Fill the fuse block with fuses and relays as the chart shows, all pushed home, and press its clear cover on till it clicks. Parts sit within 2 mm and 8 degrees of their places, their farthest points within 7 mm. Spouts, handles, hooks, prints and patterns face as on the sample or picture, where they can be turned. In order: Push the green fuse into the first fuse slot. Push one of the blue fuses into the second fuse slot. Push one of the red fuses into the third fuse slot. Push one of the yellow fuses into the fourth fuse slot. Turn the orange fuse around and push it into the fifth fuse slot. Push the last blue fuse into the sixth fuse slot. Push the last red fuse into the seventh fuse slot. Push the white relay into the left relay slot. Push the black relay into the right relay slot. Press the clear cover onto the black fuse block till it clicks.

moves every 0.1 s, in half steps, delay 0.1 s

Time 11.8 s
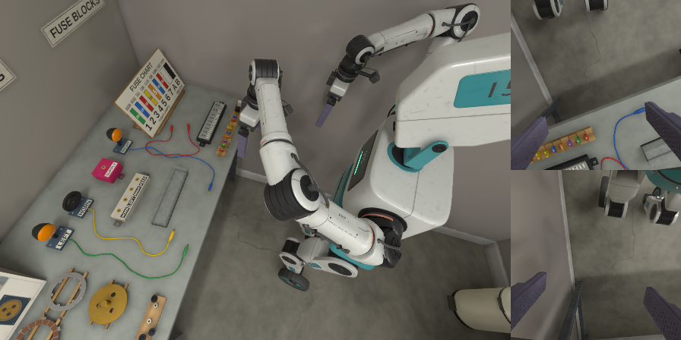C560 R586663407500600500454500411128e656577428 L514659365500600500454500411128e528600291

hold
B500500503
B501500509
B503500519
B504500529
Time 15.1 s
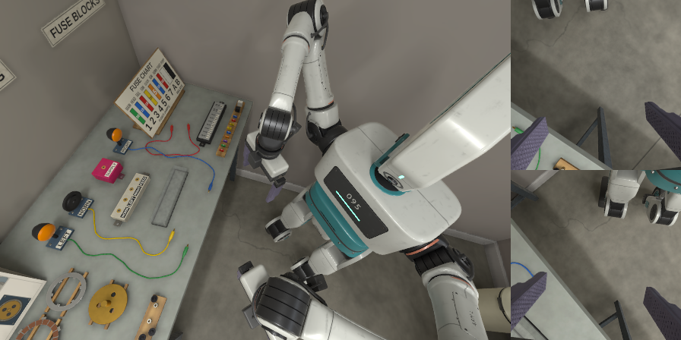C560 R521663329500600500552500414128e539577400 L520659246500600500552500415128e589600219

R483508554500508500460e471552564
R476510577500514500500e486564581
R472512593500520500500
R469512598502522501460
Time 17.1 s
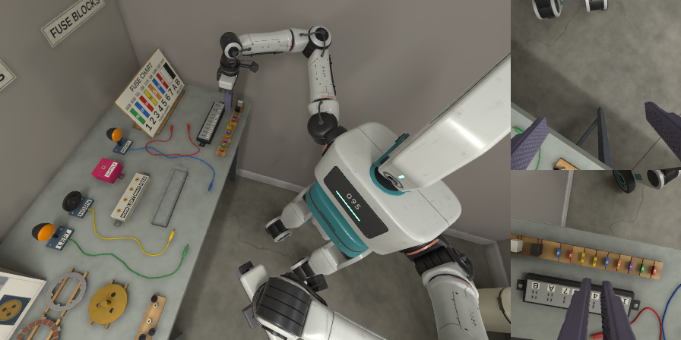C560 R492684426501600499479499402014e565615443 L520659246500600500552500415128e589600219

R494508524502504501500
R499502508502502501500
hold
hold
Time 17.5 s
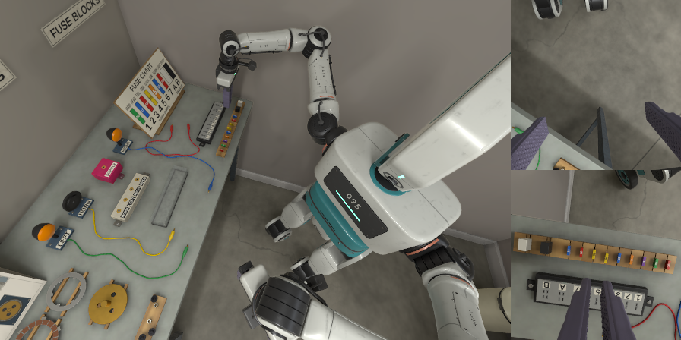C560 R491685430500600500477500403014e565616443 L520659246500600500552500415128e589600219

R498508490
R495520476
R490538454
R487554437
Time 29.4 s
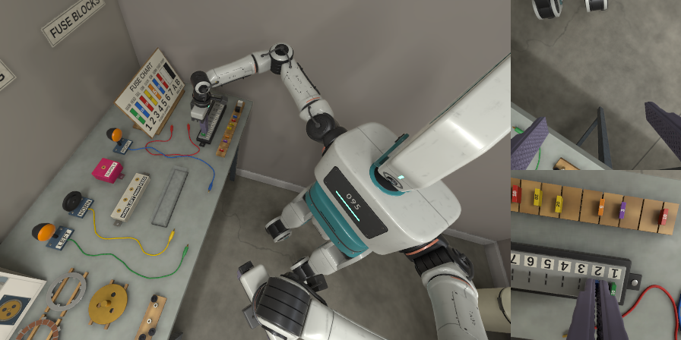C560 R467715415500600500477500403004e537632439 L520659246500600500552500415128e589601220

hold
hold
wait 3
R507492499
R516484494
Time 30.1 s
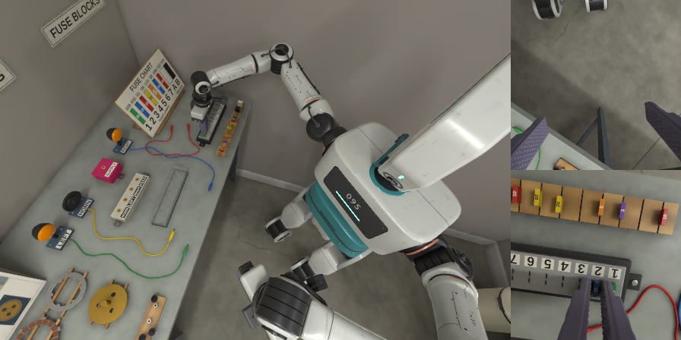C560 R467715415500600500477500403014e537632439 L520659246500600500552500415128e589601219

R527480484
R536480468
R542488446e515496507
R544498430e504500502
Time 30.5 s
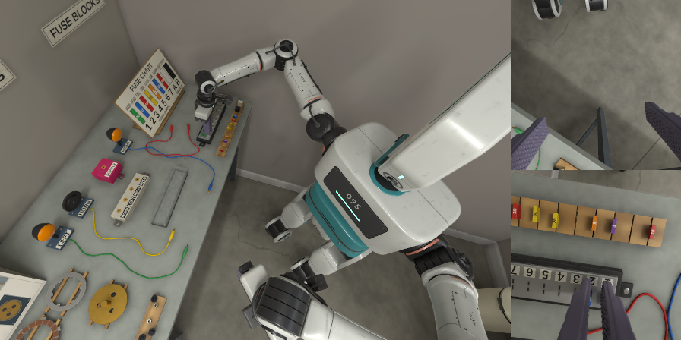C560 R473711411500600500477500403014e541628440 L520659246500600500552500415128e589601220

R547508425e498500499
R548516432
R542524451
R533528475
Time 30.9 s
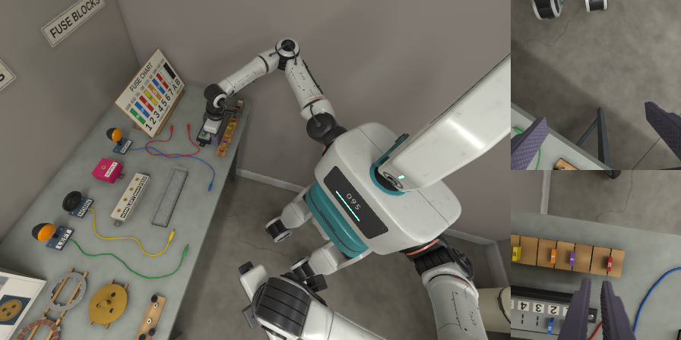C560 R483712396499600501477500403014e541628441 L520659246500600500552500415128e589600219

R522524490
R511516494
R505510498
hold
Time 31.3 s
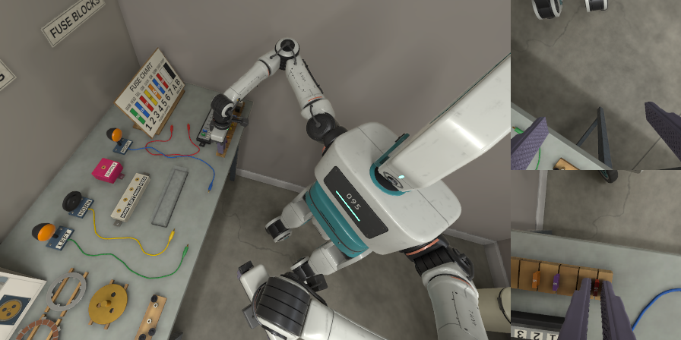C560 R488717392500600500476500403014e541627441 L520659246500600500552500415128e589600219

hold
hold
R500498500500500500486
hold
R500500500
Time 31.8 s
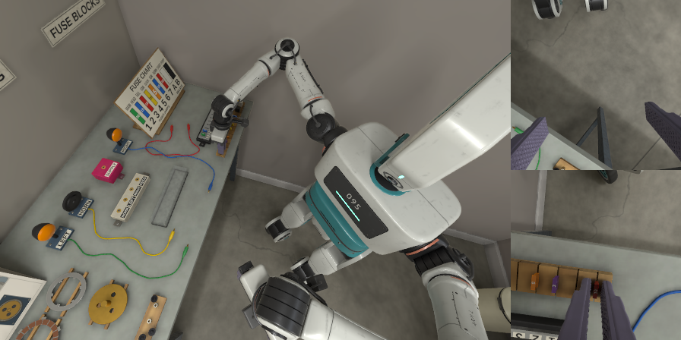C560 R488717392500600500477500403014e541627441 L520659246500600500552500415128e589600219

hold
hold
hold
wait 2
R495490502
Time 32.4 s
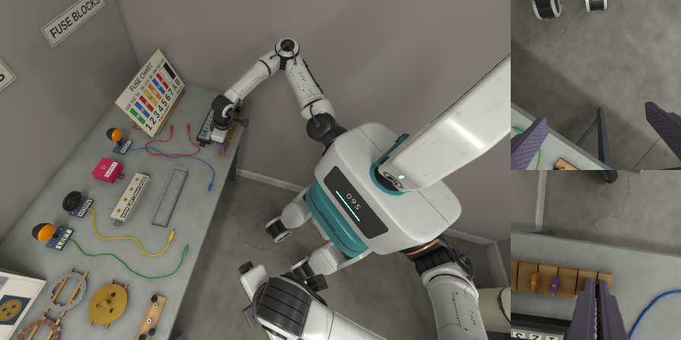C560 R488717392500600500477500403004e541627441 L520659246500600500552500415128e589600219

R489478504
R479466513
R471462526
R466470551
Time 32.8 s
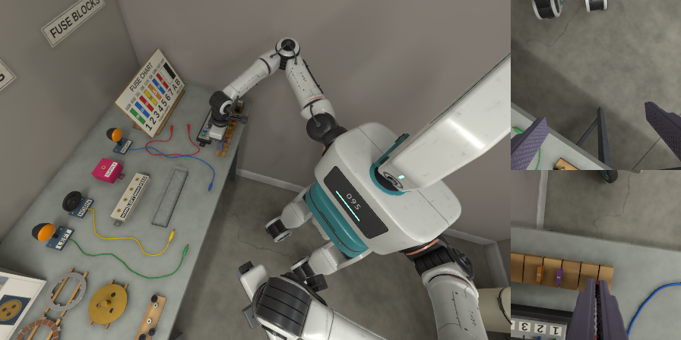C560 R486713393500600500477500403004e541627441 L520659246500600500552500415128e589600219

R462482575
R463492588
R463500587
R464508571
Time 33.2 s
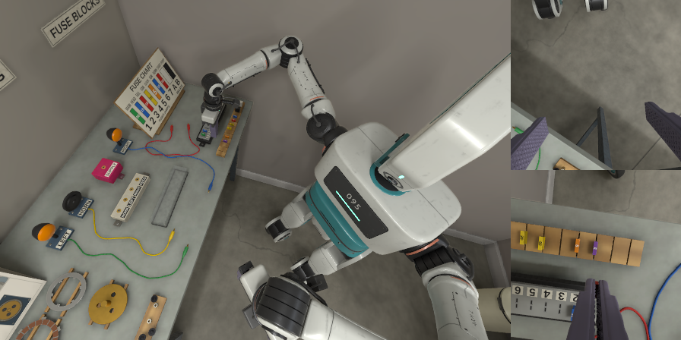C560 R478708408500600499477499403004e544625441 L520659246500600500552500415128e589600219

R464512552
R470514528
R477514512
R488510503
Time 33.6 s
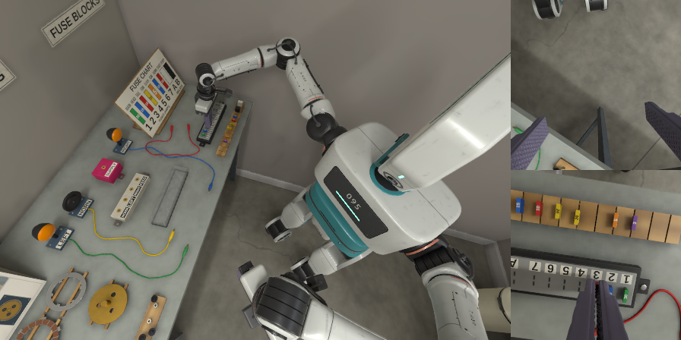C560 R471710420500600499477500403004e541627441 L520659246500600500552500415128e589600219

R496506500
hold
hold
hold
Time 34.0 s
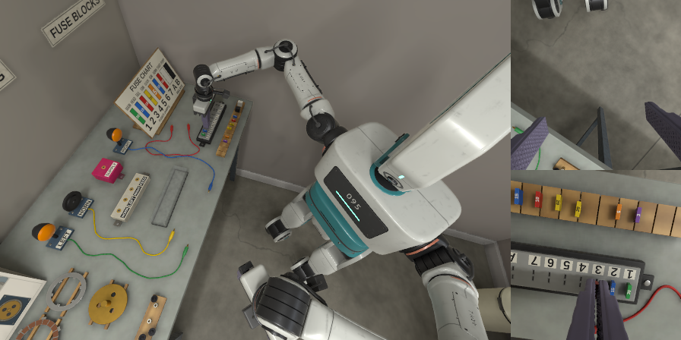C560 R469712420500600500477500403004e540629440 L520659246500600500552500415128e589600219

R501504498
R501508498
R500512500
R500514500
R500520500
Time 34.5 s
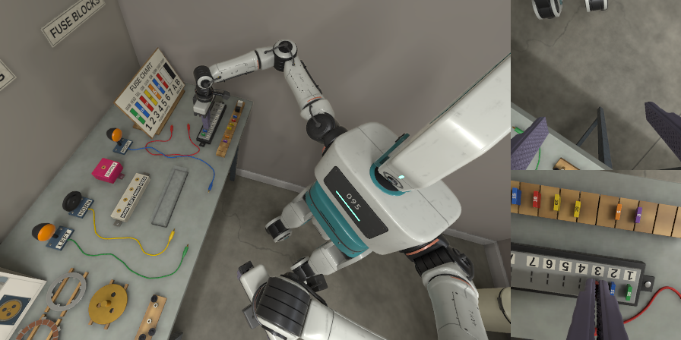C560 R469713420500600500477500403004e540629440 L520659246500600500552500415128e589600219

R500530500
R500532500
R500538500
R500540500
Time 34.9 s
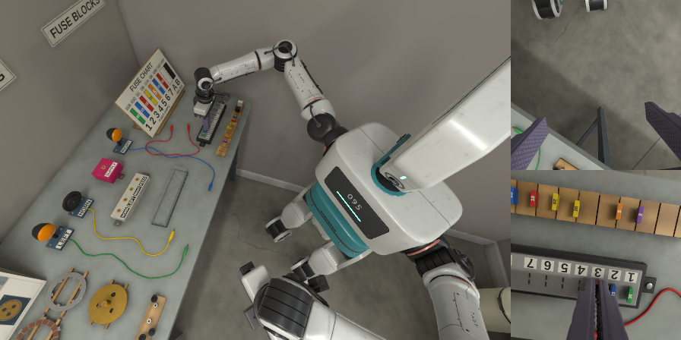C560 R469715420499600500476500403004e539629440 L520659246500600500552500415128e589600219

R500536500
R500522500
R500506500
R500502500
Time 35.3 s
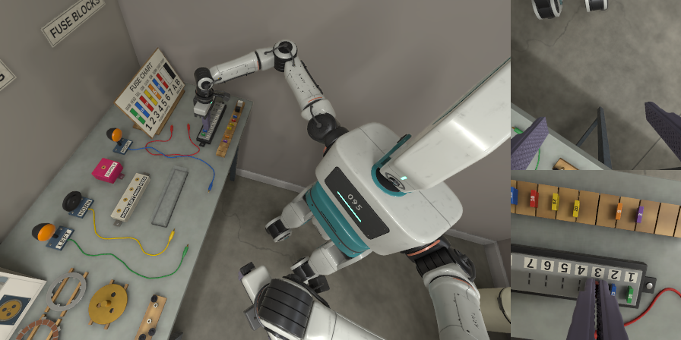C560 R469715420499600500476500403004e539629440 L520659246500600500552500415128e589601219

hold
hold
hold
R500502500500500500510
